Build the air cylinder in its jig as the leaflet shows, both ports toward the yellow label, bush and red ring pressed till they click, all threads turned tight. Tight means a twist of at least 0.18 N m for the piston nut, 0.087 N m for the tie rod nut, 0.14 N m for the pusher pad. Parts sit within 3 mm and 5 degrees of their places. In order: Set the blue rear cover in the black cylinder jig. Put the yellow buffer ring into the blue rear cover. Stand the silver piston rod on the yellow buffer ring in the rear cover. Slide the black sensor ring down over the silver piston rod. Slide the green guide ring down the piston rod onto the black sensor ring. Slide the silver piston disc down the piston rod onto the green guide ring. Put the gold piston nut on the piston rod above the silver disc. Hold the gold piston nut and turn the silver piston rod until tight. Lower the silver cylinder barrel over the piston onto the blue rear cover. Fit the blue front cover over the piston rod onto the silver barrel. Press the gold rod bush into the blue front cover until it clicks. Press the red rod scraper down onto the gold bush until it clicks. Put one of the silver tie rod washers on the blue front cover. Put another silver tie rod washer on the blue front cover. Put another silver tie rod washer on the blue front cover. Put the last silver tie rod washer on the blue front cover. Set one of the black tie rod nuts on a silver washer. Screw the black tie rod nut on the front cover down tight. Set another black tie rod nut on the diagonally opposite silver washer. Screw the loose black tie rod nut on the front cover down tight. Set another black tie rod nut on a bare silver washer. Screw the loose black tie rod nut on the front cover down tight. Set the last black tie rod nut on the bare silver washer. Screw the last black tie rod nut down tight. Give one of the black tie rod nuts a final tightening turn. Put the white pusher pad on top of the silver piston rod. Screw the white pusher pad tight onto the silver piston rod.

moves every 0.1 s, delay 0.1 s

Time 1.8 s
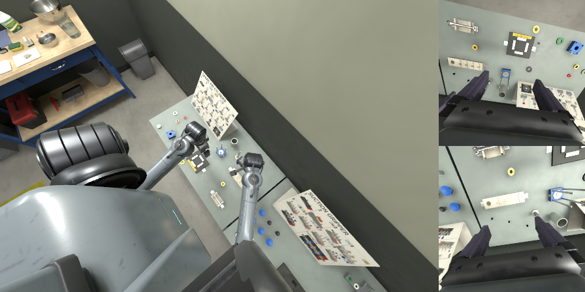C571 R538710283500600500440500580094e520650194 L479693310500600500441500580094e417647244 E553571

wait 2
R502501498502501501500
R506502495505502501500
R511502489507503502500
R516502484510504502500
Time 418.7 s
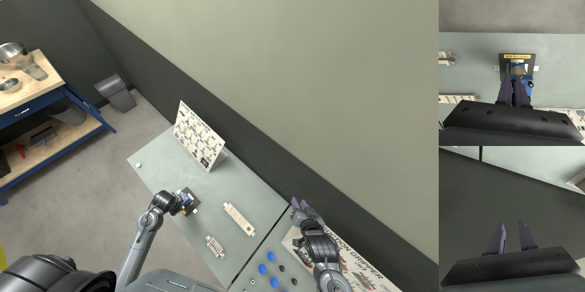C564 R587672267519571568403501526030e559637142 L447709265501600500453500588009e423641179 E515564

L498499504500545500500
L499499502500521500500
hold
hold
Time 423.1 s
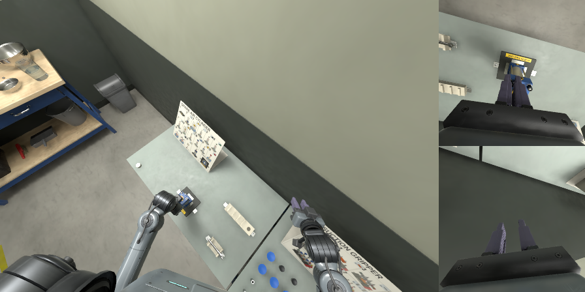C564 R587672267519571568403501526030e558637142 L447709265501600500434500575009e422640179 E515564

L497499505500558500500
L498499504500544500504
L499500502500521501500
hold
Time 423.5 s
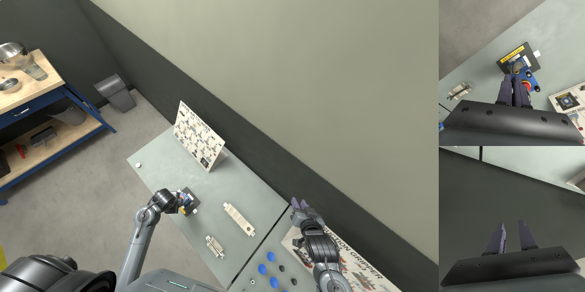C564 R587672267519571568403501526030e558637142 L447709267500600500501500600009e428642182 E515564

hold
L500500500500500500500
hold
L500500499500487500500
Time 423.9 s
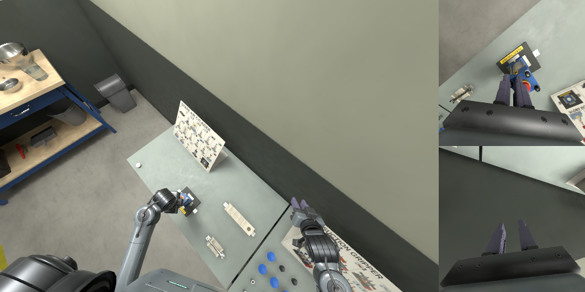C564 R587672267519571568403501526030e559637142 L446709267500600500504500600013e427643182 E515564

L499500496500465500500
L500500495500450500500
L502500496501445500500
L503499497501445500500
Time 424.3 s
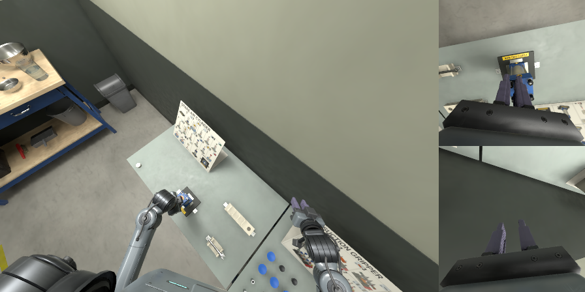C564 R587672267519571568403501526030e559637142 L446709265500600500450500586013e425641180 E515564

L503499497500446500500
L505500498500446500500
L505500499500446500500
L504500501500446500500
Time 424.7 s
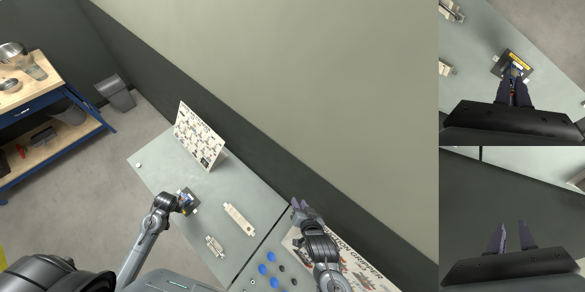C564 R587672267519571568403501526030e559637142 L448709264500600500402500520013e418640180 E515564

L504500504500445500500
L502500504500458500487
L501500502500480500500
hold
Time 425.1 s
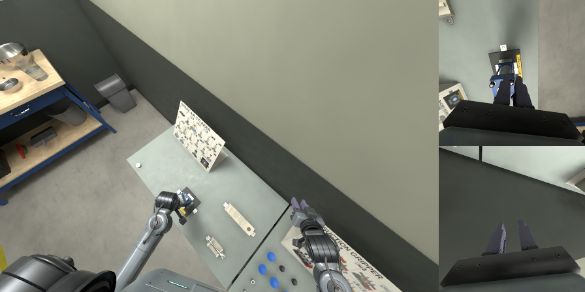C564 R587672267519571568403501526030e559637142 L449709265500600500411500454013e415641183 E515564

hold
hold
hold
hold
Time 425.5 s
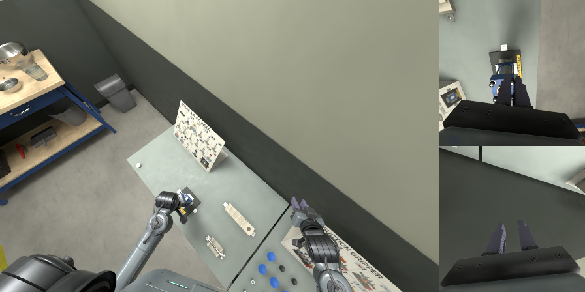C564 R587672267519571568403501526030e559637142 L449709265500600500412500452010e415641183 E515564

hold
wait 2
L499500500500514500500
L498500499500527500500
L498500499500532500500
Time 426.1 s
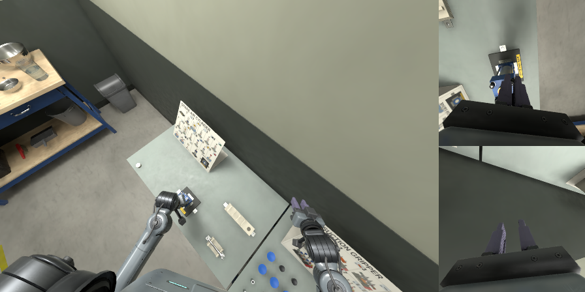C564 R587672267519571568403501526030e559637142 L449709265500600500406500465009e415641183 E515564

L498500500500533500500
L498500500500532500500
L498500500500530500500
L499500500500519500500
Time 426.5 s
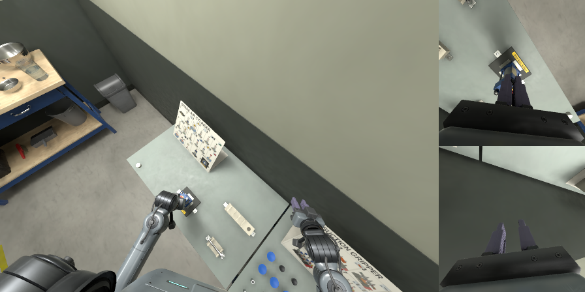C564 R587672267519571568403501526030e559637142 L449709265500600500401500512009e418641181 E515564

L499500499500507500500
hold
hold
L499500500500517500500
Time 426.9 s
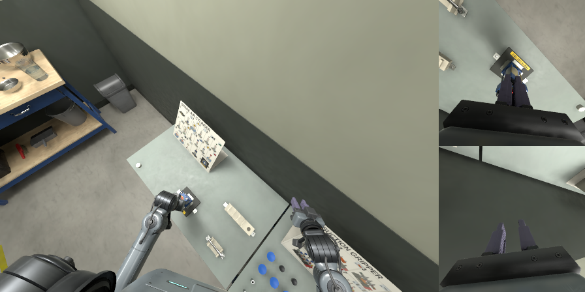C564 R587672267519571568403501526030e558637142 L448709265500600500403500523009e419640181 E515564

L498500500500533500500
L498500501500538500500
L498500501500536500500
L499500501500523500500
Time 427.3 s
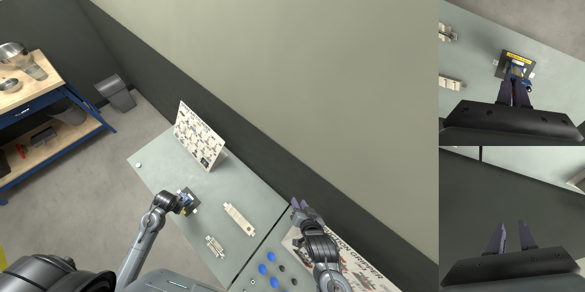C564 R587672267519571568403501526030e559637142 L448709265500600500422500563010e421641180 E515564

hold
hold
L500500501500500500510
L500500501500500500504
L500499500
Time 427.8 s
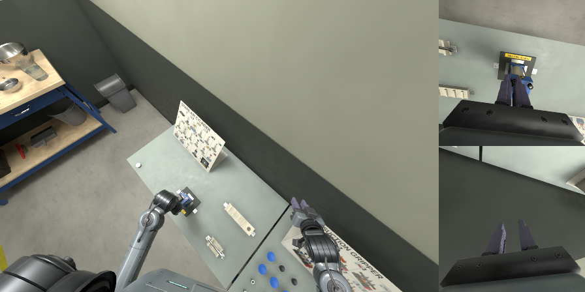C564 R587672267519571568403501526030e559637142 L448709266500600500431500573010e422641180 E515564

L500494498
L500489494
L500488488
L499489485500499500500
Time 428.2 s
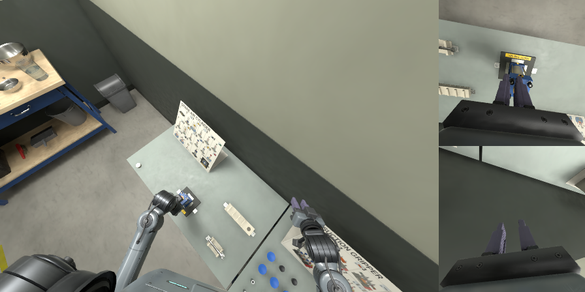C564 R587672267519571568403501526030e559637142 L448707265500600500431500573014e422640179 E515564

L499486490500492500500
L499483498500484500500
L498484504500477500500
L497487505500471500500
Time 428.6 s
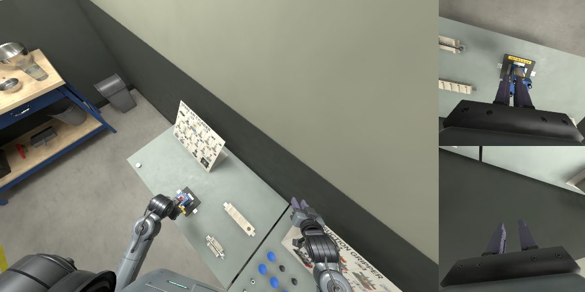C564 R587672267519571568403501526030e559637142 L447700261500600500423500564014e421637174 E515564

L497490505500468500500
L497493505500468500500
L497494505500468500500
L497494505499468500500
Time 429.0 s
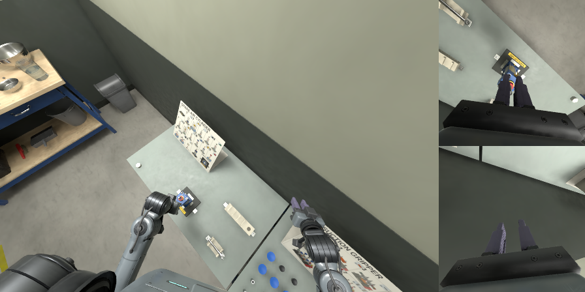C564 R587672267519571568403501526030e559637142 L446696263500600500402500522014e421638176 E515564

L498495506500468500500e498504506
L498496506500468500500
L497497505500468500500
L497498505500468500500
